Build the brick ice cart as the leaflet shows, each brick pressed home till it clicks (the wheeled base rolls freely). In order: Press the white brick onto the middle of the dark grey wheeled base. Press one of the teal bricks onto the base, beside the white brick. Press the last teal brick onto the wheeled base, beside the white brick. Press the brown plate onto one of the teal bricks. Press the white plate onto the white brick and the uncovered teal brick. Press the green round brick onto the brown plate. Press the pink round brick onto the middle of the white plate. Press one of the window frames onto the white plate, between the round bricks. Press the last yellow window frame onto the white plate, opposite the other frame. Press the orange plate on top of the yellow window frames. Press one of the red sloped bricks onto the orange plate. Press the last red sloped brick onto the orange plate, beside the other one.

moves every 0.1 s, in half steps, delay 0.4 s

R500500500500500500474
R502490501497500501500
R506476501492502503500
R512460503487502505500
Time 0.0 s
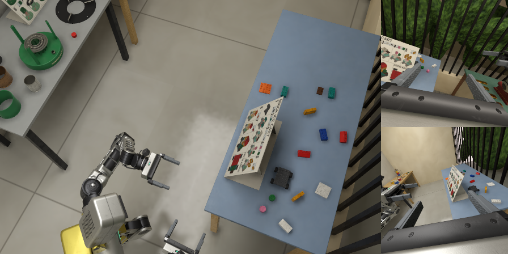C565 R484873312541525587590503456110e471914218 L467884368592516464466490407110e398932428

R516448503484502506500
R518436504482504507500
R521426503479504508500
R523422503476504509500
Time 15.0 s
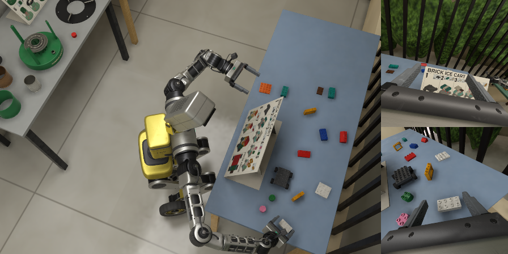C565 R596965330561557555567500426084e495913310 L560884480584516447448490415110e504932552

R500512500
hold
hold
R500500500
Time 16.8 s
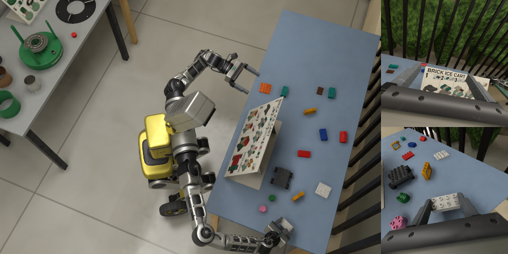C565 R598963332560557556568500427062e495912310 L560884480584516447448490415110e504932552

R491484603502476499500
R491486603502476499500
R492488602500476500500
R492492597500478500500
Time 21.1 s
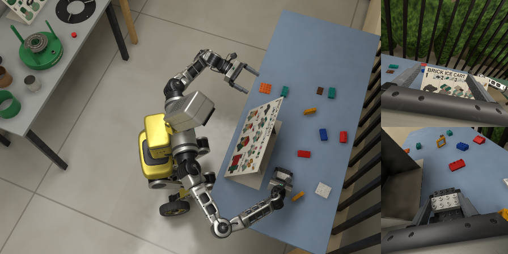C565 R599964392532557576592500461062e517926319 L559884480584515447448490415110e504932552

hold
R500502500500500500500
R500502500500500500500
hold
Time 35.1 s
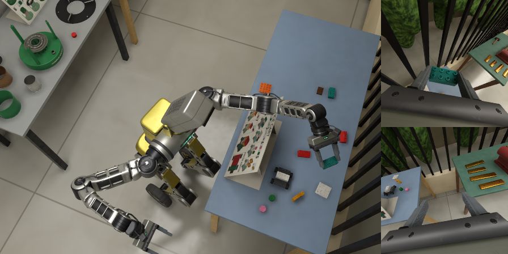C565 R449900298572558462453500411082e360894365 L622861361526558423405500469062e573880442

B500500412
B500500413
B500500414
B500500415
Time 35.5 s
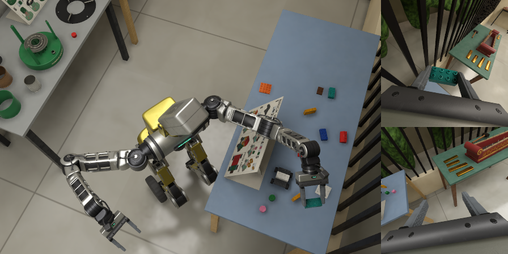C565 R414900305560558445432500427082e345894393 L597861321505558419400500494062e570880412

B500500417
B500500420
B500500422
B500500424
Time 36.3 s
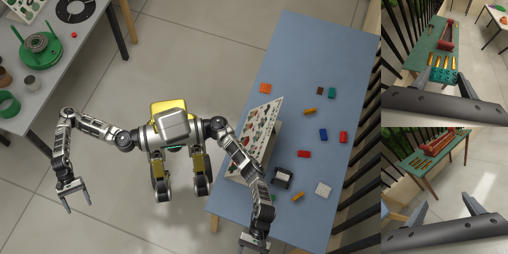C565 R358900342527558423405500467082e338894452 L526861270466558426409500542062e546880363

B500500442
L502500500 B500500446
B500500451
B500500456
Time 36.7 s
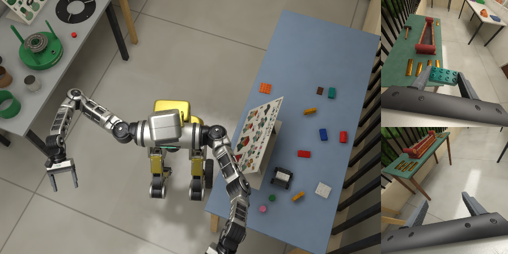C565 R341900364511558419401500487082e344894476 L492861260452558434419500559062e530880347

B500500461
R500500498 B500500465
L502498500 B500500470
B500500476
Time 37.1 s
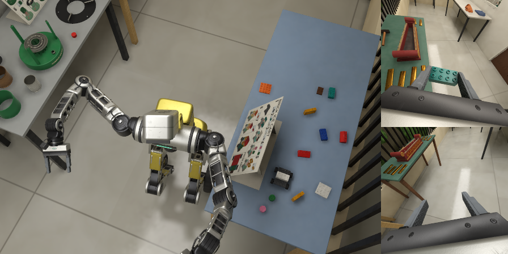C565 R333900380500558418400500500082e349894489 L469861257444558441428500569062e519880340

B500500481
R502500500 B500500486
R502500498500498500500 L502502500500498500500 B500500491
hold
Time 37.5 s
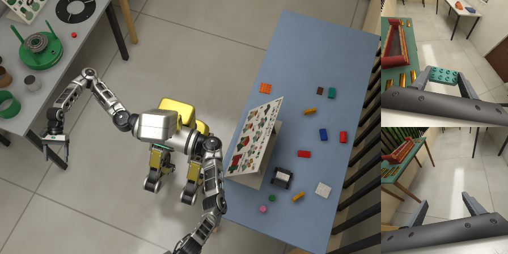C565 R328900394492558419401500511082e357894502 L450861257438558447436500577062e507880333

L502500500 B495500500
B486500501
B475500500
B466500499
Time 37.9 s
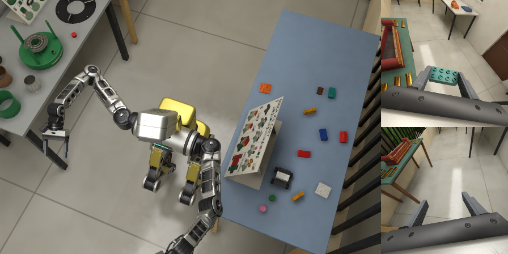C565 R327900398490558419401500513082e358894505 L445861258437558449437500578062e504880331

B458500499
B450500500
B443500500
B438500500
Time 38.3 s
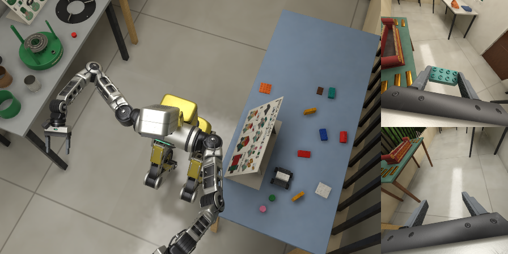C565 R330900406490558419401500513082e362894513 L449861266437558449437500578062e508880340

B434500499
B431500499
B430500499
B430500500
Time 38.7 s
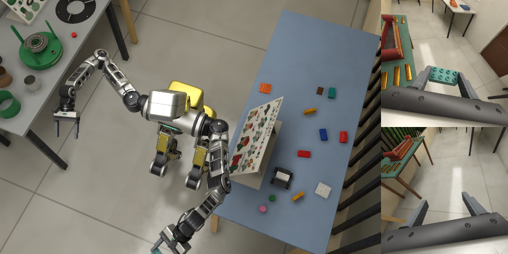C565 R339900428490558419401500513082e371894535 L457861288436558449437500578062e517880362

B431500500
B433500499
B437500499
B443500500
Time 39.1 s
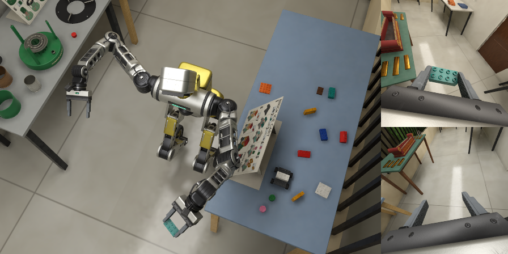C565 R350900455490558419401500513082e382894562 L468861315436558449437500578062e528880389

B449500500
B457500500
B465500499
L500502498 B474500500
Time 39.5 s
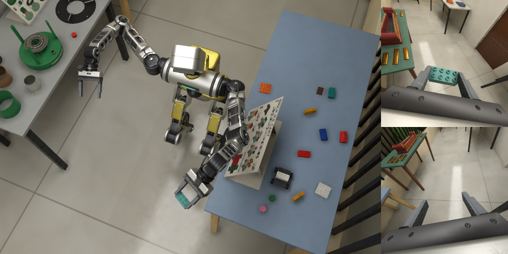C565 R361900481490557419401500513082e393894587 L479861341436558449438500578062e538880414

B483500500
B492500500
B498500506
B501500518
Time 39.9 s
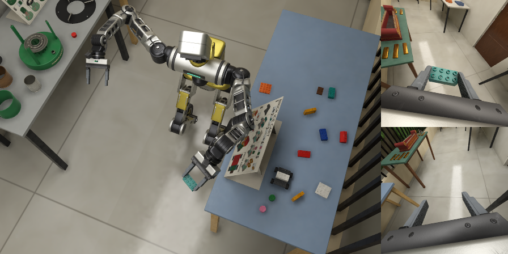C565 R366900494489557419401500513082e398894600 L484861354436558449438500578062e543880426

B501500533
R502500498 L504500499 B500500546
B499500557
L504500500 B499500566
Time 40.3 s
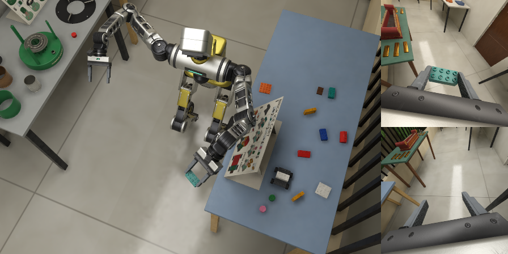C565 R368900496490558419401500512082e399894603 L487861357437558448437500577062e546880431

B500500572
R502500498 L502500500 B500500576
B500500576
B500500573
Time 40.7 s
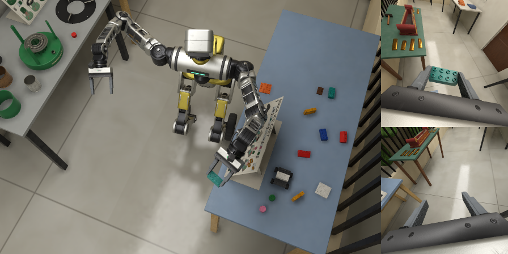C565 R376900473504558418400500495082e388894584 L518861357447558438425500566062e563880440

B500500567
B500500559
R498500501 B500500549
L498500499 B500500537
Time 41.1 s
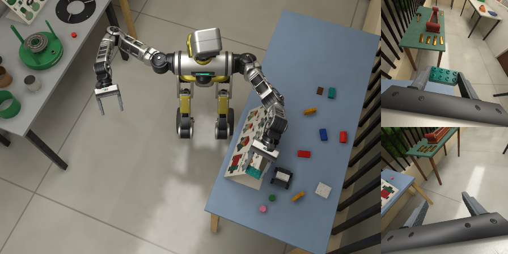C565 R391900450520558421403500475082e382894564 L553861364460558429413500550062e579880452

R497500501 L496500499 B500500523
hold
R497500503 L496500499
hold
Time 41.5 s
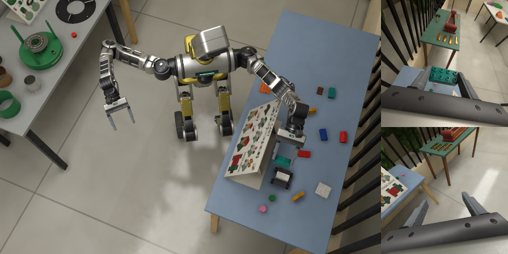C565 R408900432534558426409500459082e378894540 L582861376473558423406500534062e594880470

hold
hold
R500500500 L500500500
Le508492507
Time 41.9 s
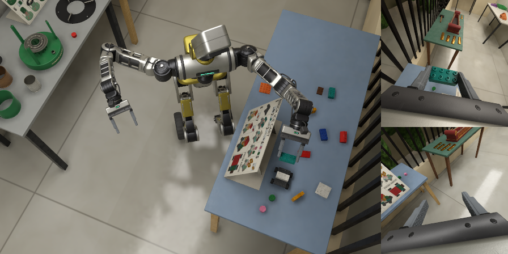C565 R409900431535558426409500457082e378894539 L584861377474558423405500532062e594880471

Le514486514
Le515482517
Le515482517
Le513480516
Le510480517
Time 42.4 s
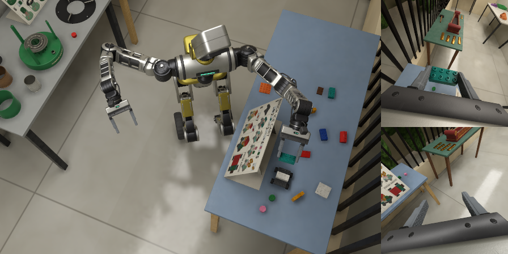C565 R409900431535558426410500457082e378894538 L584861377474558423405500532062e596879472

Le509480516
Le507480516
Le505478515
Le503480514
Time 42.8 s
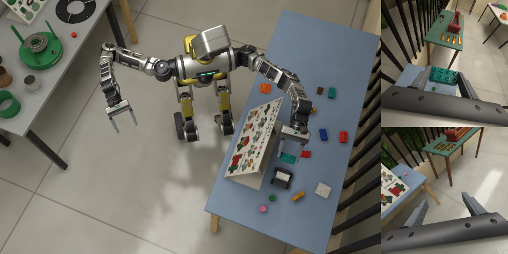C565 R409900431535558426410500457082e378894538 L584861377474558423405500532062e598875476

hold
hold
L501498503
L511488511
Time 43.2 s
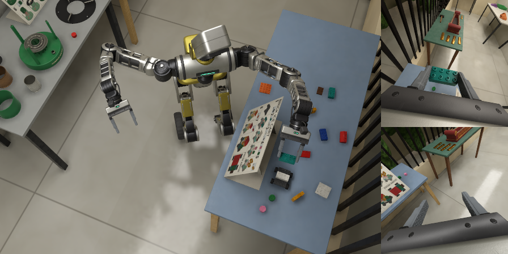C565 R409900431535558426410500457082e378894538 L584861377474558423405500532062e600870479

L522476521500502500500
L535474537
L546486548500504500500
L549520549
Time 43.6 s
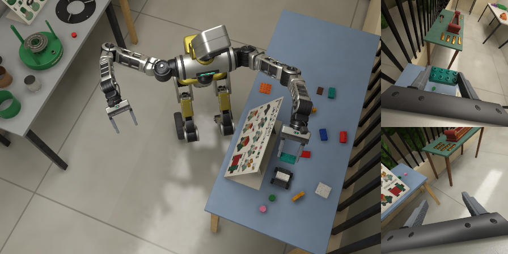C565 R409900431535558426410500457082e378894538 L585861378474558423405500532062e600870480

L543558545502504501500
L526588527
L512602513
L505608504
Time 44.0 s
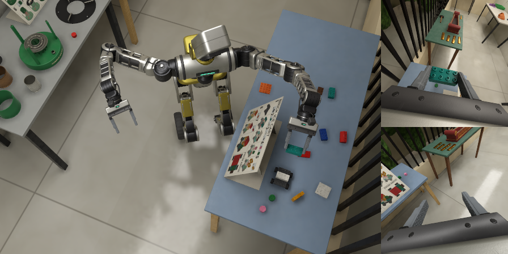C565 R409900431535558426410500457082e378894538 L593859387473557423406501534062e608871486

L504608501500502500500e534548535
L502608501
L502610501500502500500
L504610501
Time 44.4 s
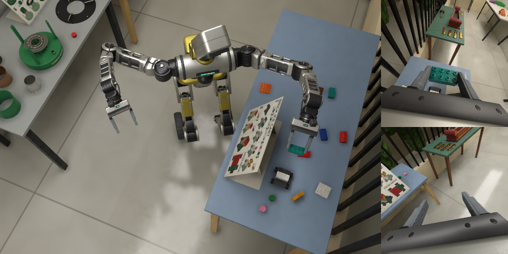C565 R409900431535558426410500457082e378894538 L597879390472558424406500535062e619884494

L504608501500502500500
L504606501
L504608501500502500500
L501608503
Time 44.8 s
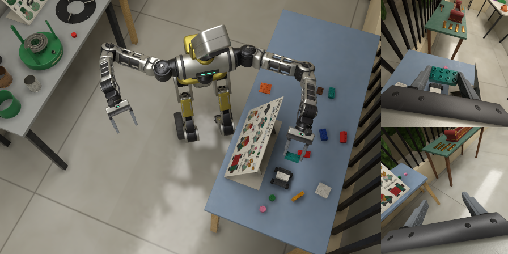C565 R409900431535558426410500457082e378894539 L598902391471558424407500536062e624893500

L501608503502502501500
L502606501
L503602499e498526499
L503586499500502500500
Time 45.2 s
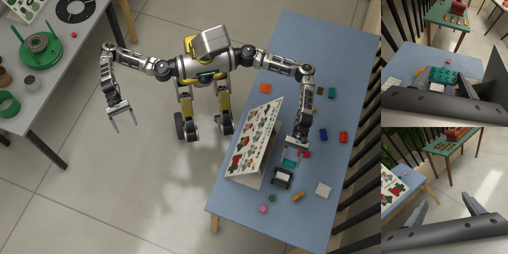C565 R409900431535558426410500457082e378894539 L598925391470558424407500537062e626901503

L501566498
L499548497
L497534497
L499518497
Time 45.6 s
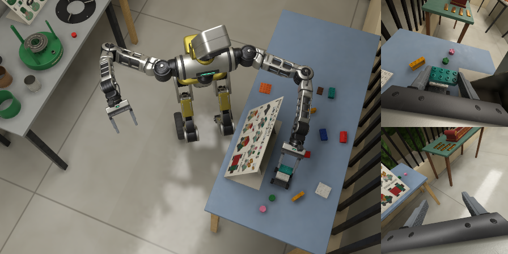C565 R409900431535558426410500457082e378894538 L599946391469558425408500538062e626908503

hold
L500500500
hold
hold
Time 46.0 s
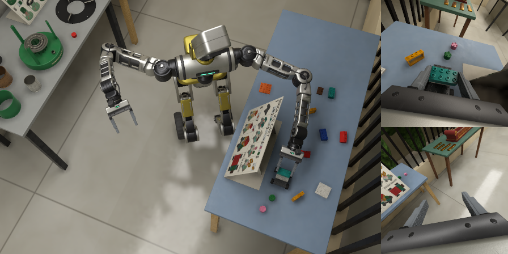C565 R409900431535558426410500457082e378894538 L598954390468558425408500539062e625911502

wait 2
L496500488
L491500475500502500500
L485500462
L485502457
L487512467
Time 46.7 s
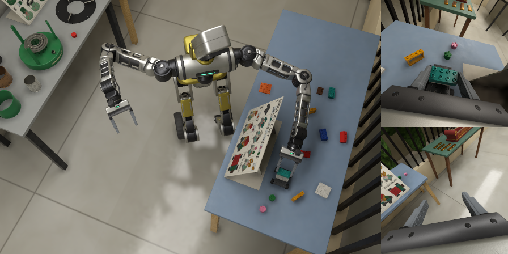C565 R409900431535558426410500457082e378894538 L598954389469558425408500539062e624911501

L493522480
L497526490
L499520497
L501516503
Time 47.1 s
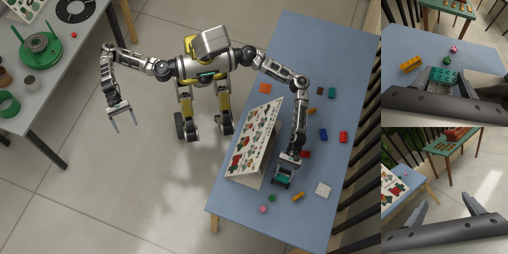C565 R409900431535558426410500457082e378894538 L595955382468558426408500540062e621912495

L501512503
L502510501
L500508500
L499506502
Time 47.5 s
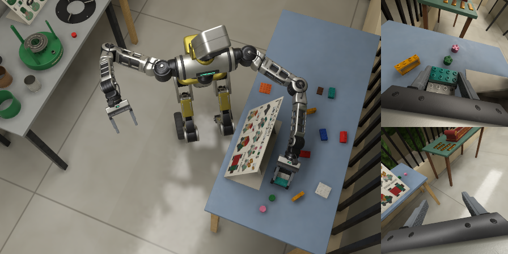C565 R409900431535558426410500457082e378894538 L595959381468558425408500539062e619915492

L499506502
L502506501
L502506501
hold
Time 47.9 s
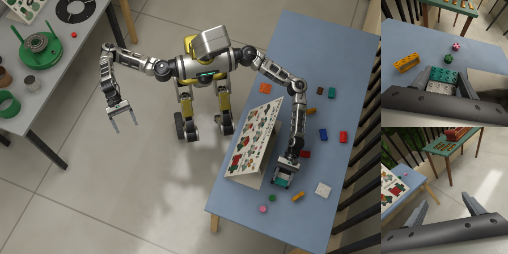C565 R409900431535558426410500457082e378894538 L595961381468558425408500539062e619916492

hold
hold
L499514502503500499500
L499522502
